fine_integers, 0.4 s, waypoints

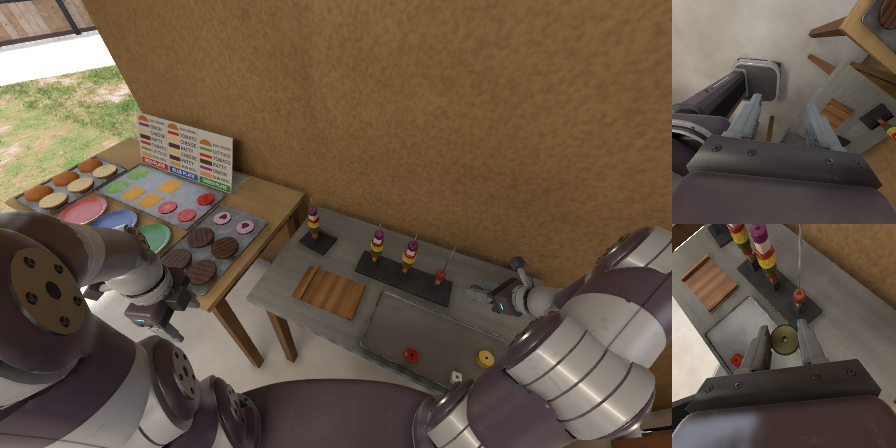R 401 -392 235, 60 35 -72, 52 -86 1, 38. L 244 310 382, 0 0 -100, 100 -9 0, 60. Base. Camera 21 0 908, 68 1 -73, 1 -100 0
40113,-39246,23460,-26487,-7390,-10654,3798,24446,30977,38227,-23199,-21148,39,5994,0,0,0

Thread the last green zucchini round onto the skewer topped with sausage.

46954,-38695,29659,-26930,-6224,-11016,3598,24443,30993,38225,-23207,-21156,61,5994,-1,-16,4
